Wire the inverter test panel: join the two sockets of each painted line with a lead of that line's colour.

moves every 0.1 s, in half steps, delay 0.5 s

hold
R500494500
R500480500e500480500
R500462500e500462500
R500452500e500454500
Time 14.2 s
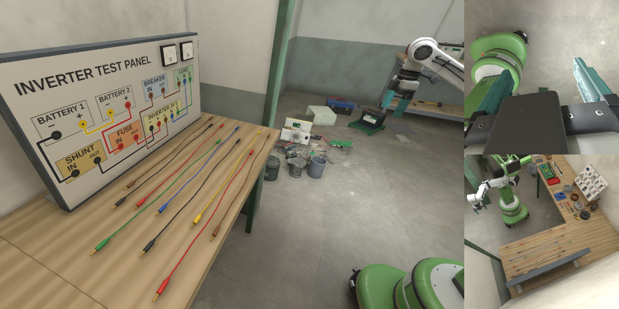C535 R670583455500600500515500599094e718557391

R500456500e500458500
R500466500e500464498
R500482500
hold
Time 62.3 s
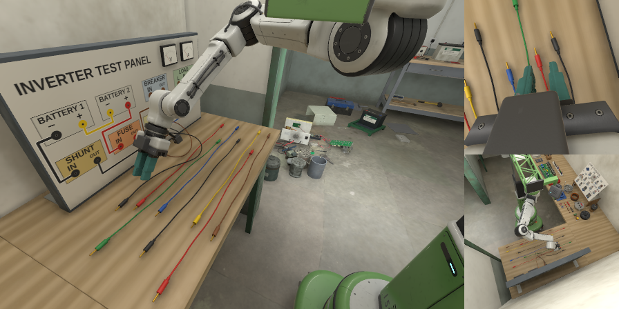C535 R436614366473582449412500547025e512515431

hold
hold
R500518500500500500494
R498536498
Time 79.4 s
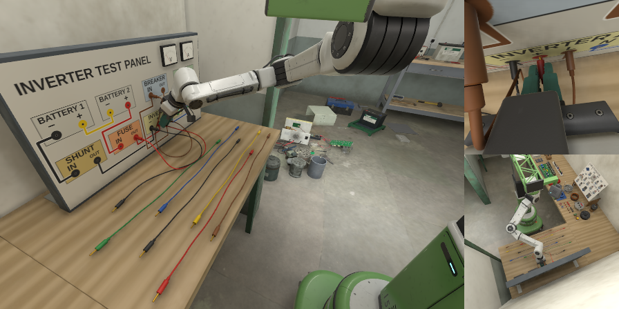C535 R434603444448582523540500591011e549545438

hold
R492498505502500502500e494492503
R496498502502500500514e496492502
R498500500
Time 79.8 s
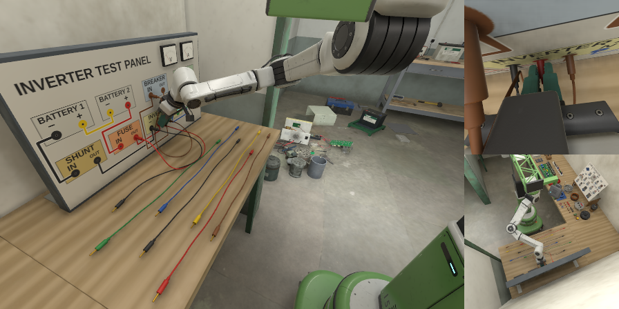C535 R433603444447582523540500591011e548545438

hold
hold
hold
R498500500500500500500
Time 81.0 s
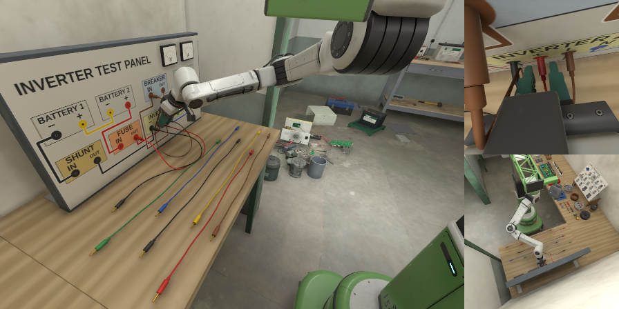C535 R437602443447582523540500592025e552545438

R527458466500472498500
R520476450500464498500e527460510
R522486432500460500500e525468506
R523494422500460500500e520474504
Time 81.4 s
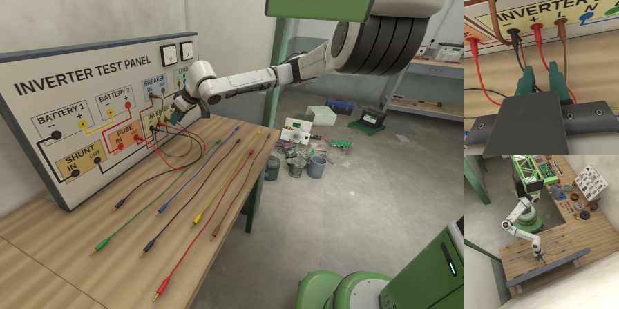C535 R451592436447582523540500592025e566541440

R519498418500460500500
R515502414498460500500
R513508415498460500500
R507514417500460500500
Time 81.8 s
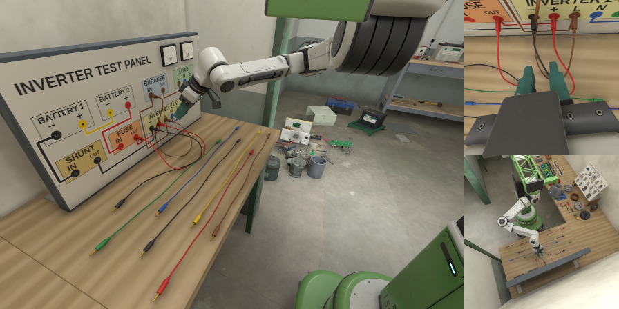C535 R456585426443582510517500599025e572533442

R501518420500460500500
R495524422500460500500e458488506
R492530426500460500500
R488538431500460500500
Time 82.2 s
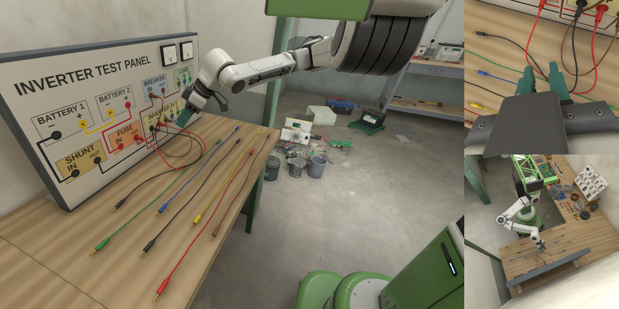C535 R460586408443582493488500599025e573530443

R488542433500460498500
R486546435500460500500
R486550435500460500500
R486552435500460500500
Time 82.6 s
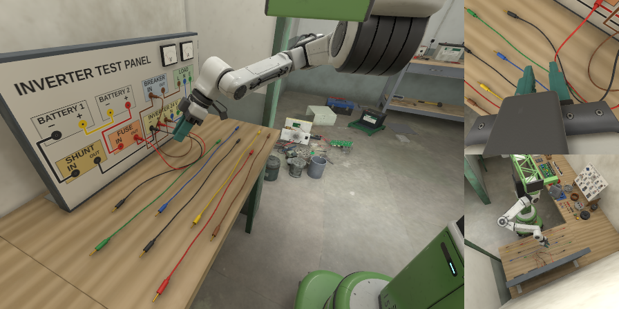C535 R459591392447582477460499591025e566529444

R486554435500462500500
R491558437500462500500
R493558438500462500500e414496477
R496552448500466500500
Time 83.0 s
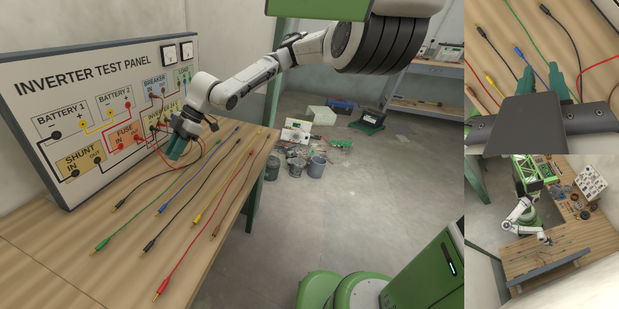C535 R456601377456582463435499576025e552529443

R497540460500474500500
R498528476500482500500
R501520486500488500500
R501510494
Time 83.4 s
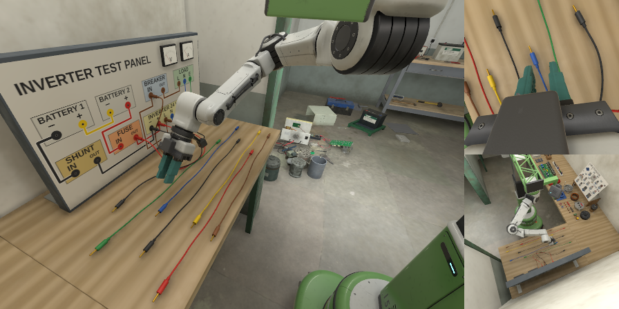C535 R454613364469582452416499554025e535529439

hold
hold
R498518502500500498494
R498534502
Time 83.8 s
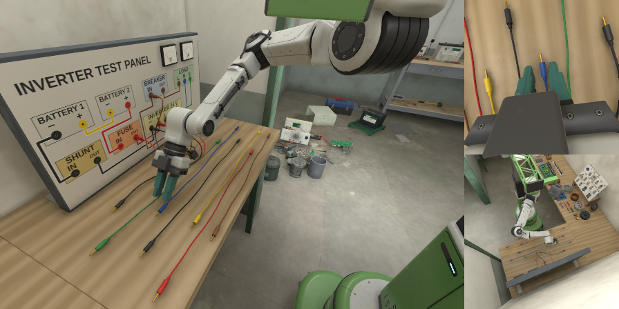C535 R454620358476582447409499541025e525529436

R500536500
R502528500502500500500
R500518500
R500512500
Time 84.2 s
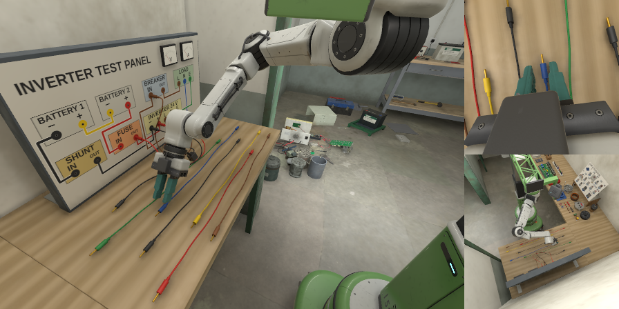C535 R453622358477582447408500540025e524530435

R500506500
hold
hold
R500498500500500500482
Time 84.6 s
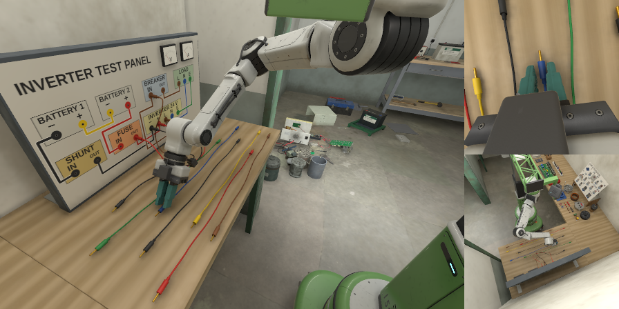C535 R453628358477582448408500540019e524534434

hold
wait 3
R500500500
hold
hold
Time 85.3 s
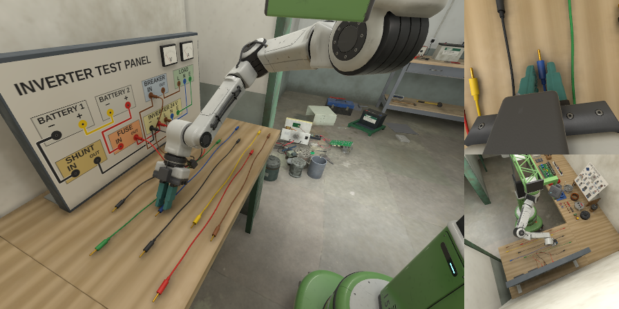C535 R453629358477582448408500540019e523535434

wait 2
R500484500
R500466504500502500500
R504450518500514500500
R509440535500526500500
R513428553498534500500e577482532
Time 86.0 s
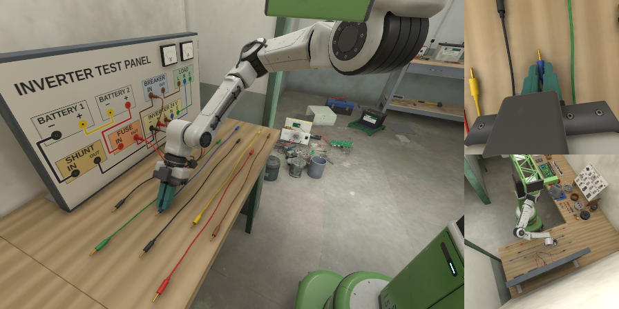C535 R453629358477582448408500540011e523534434

R513424563498536500500
R514426571500538500500
R514428575500538500500
R515432577500538500500
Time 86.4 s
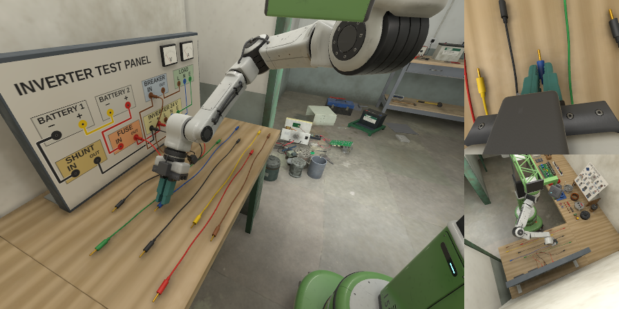C535 R454622360474582450411500546011e531532437

R515438579500538500500
R513446583500538500500
R512450589500538500500
R510456593500538500500e560476501
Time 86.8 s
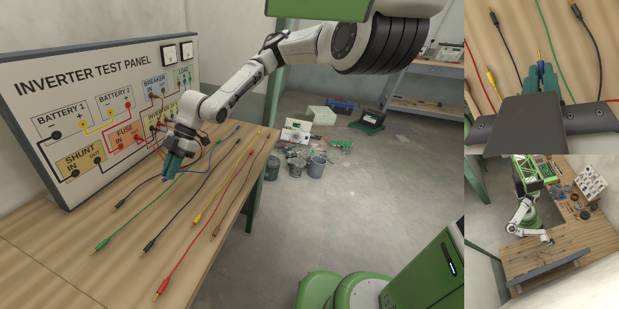C535 R457606374461582458427500568011e549527443

R508460598500538500500e554474499
R509464606500538500500e550474498
R507468610500536500500
R506472612500534500500
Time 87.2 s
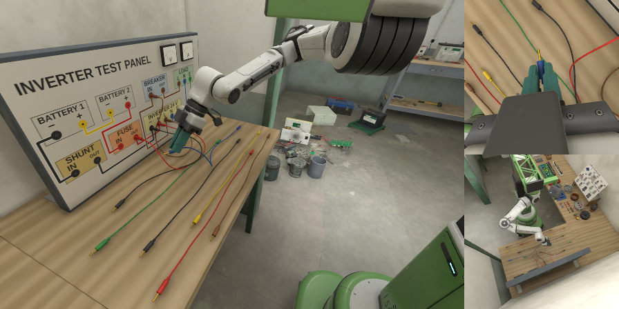C535 R460593391451582470449500586011e565522445

R504474612502534500500
R504476612502534500500e520486496
R502478612500532500500e510480499
R500480612500530500500e506482499
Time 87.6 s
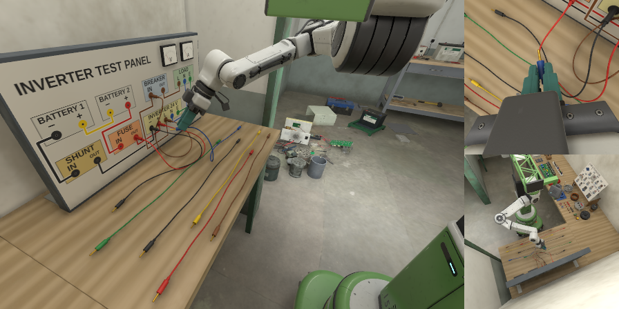C535 R462585413445582485475501597011e576517444

R500482612500530500500e496488502
R498476613502528502500e492486503
R498482613502528500500e484488503
R496482613502526500500e478490504
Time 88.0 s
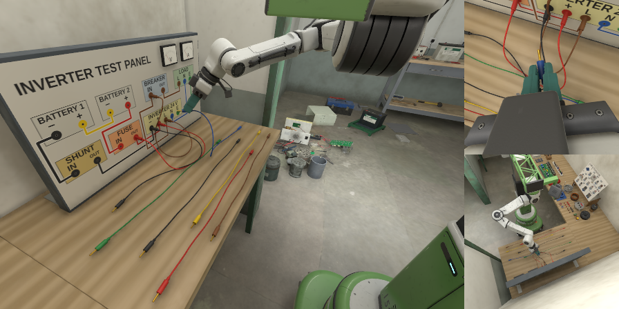C535 R462579437443582499499500600011e580513444

R495482609500526500500e476492506
R494484593500522500500e472496504
R494488575502518500500e476500504
R492496551502512500500e480500504
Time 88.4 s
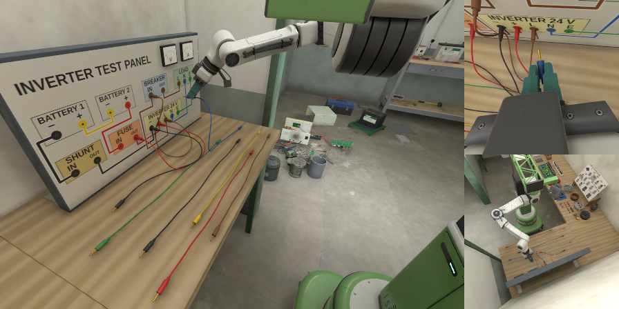C535 R462576461444582511520500598011e578510444

R495500533
R495500514500502500500
hold
hold
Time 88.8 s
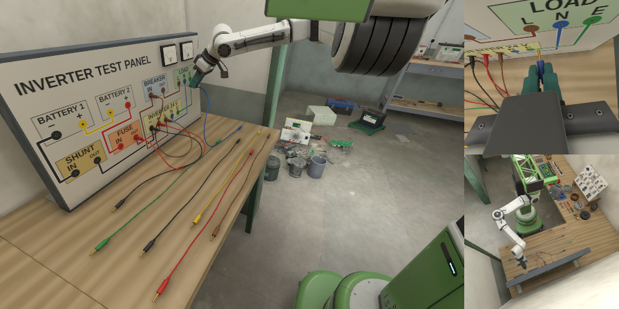C535 R461572482447582520537501593011e573509445

hold
hold
hold
R494498503
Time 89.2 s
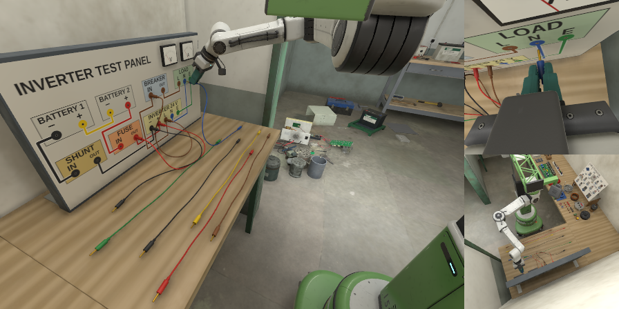C535 R460572488448582523541500591011e570509445

R486496505
R481498508
R481498508
R483498508
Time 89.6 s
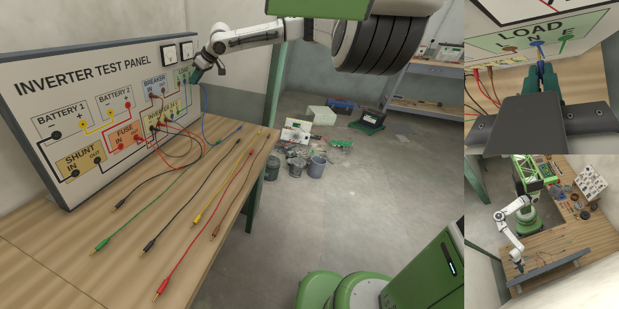C535 R460572488448582523541500591011e570509445

R485498507
R481498510502500504500
R481498510
R481496510503502506500
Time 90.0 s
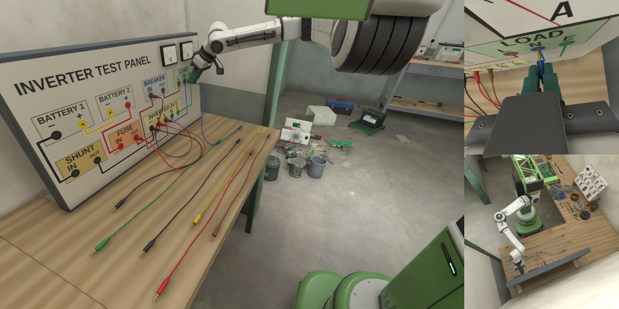C535 R457572490448582523540500591011e566510445

R479496510505502508500
R479496510
hold
hold
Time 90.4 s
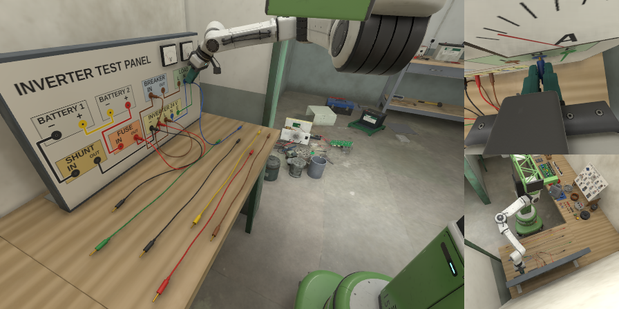C535 R455572491448582522540500592011e564510446

hold
hold
hold
R492496505502500502500
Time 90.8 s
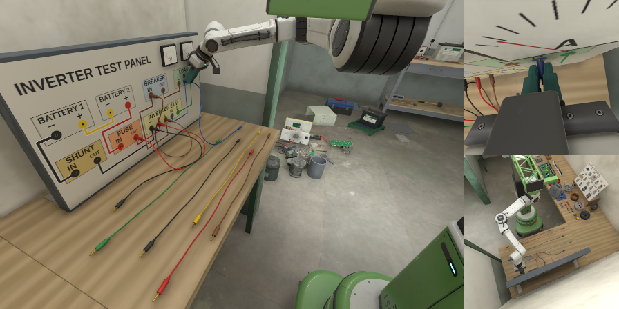C535 R454572491447582523541500591011e563511445

R498498502500500500514
R498498500
R498498500
hold
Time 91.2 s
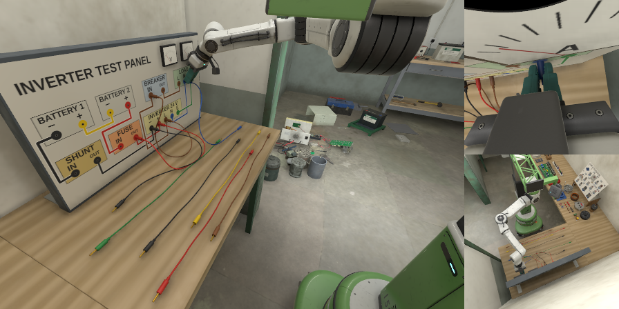C535 R454572491447582523541500591011e563511446

Re500494502
hold
R502496500
R512484495
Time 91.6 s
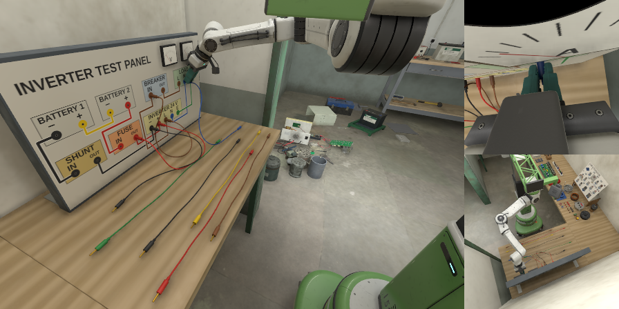C535 R453572491448582523541501591018e563511446

R523468490500502500500
R545458486500512500500
R563462487500526500500e564468493
R580490493500534500500
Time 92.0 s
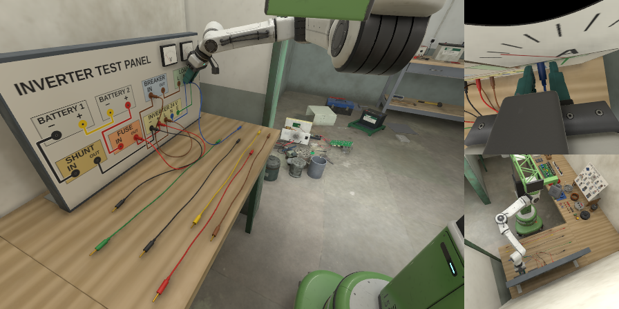C535 R453572491447582523541500591025e563510446

R586526497500536500500
R582548501500538500500
R573558504500538500500
R565562505500538500500e531552491
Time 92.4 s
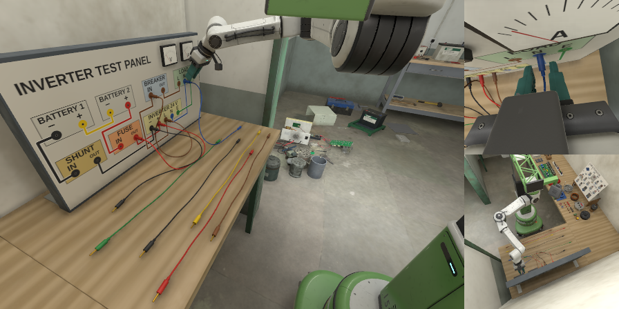C535 R460565489449582527547500589025e573505445

R559562505500540500500e521546492
R554560503500540500500e517552490
R550562504500538498500e509554491
R549558506500538500500e503550492
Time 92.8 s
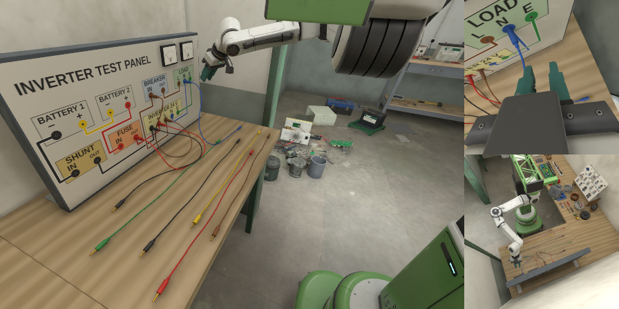C535 R477571489458582540569500573025e585512443

R547556506500538500500
R545554504500538500500
R543552504500538500500
R541552505500540500500
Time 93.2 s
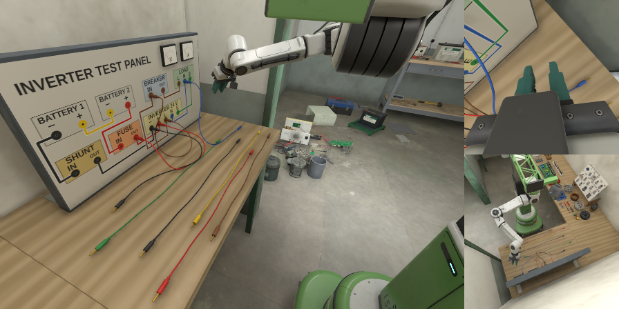C535 R490584490471582550586501550025e589523441

R539552505500538498500e487540491
R537550505500538498500e483536493
R537548505500538500500e483538491
R535546505500538500500e481538492
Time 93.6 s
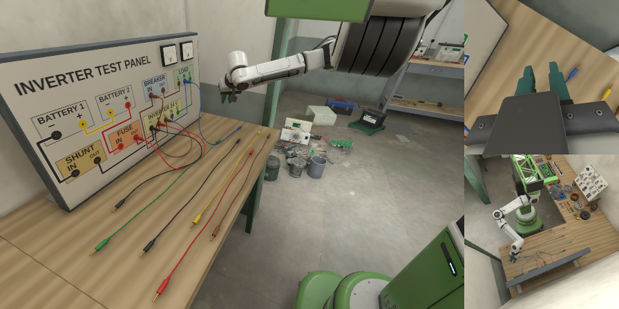C535 R499596491485582556597501525025e589533438

R531542505500538500500e477534492
R528542504500538500500e473534492
R524538504500538500500e471532492
R518530502500532500500e471528494
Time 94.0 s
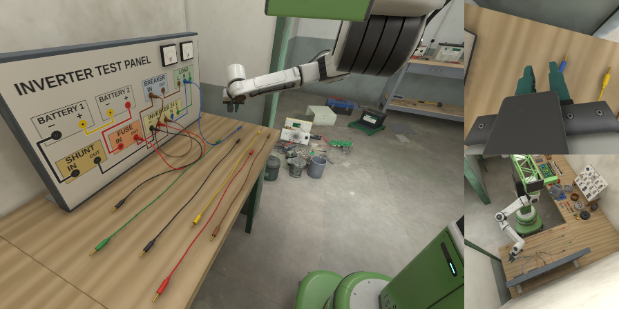C535 R508607492502582557600500496025e587542436

R510522501500526500500e476518496
R504514500500518500500
R502506502500512500500
hold
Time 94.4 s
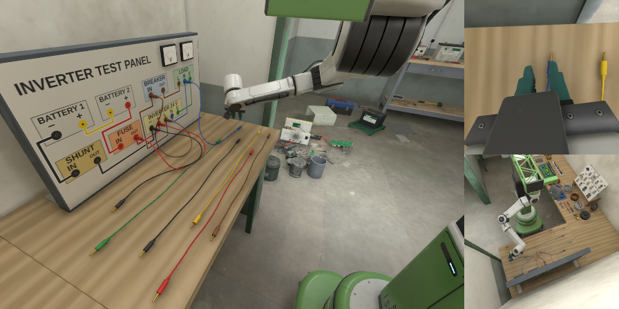C535 R514616493518582554595500469025e581549435

R500500500
hold
hold
R500518500500500500494
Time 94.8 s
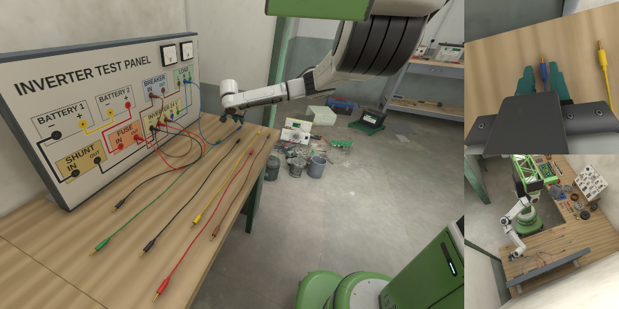C535 R516621493527582551588500453025e577552434

R498536498500502500500
R498538498
R500526500
R500518500
R500512500
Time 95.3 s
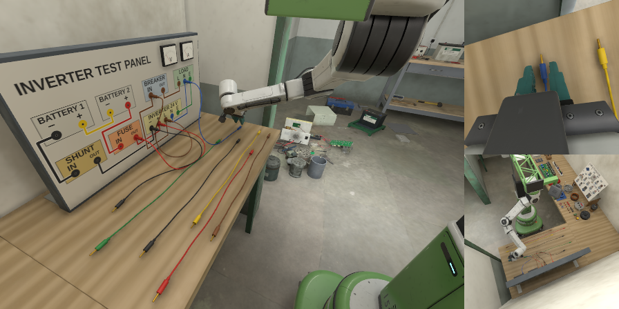C535 R516621494528582550587500451025e577553434

hold
hold
R500498500500500500482
hold
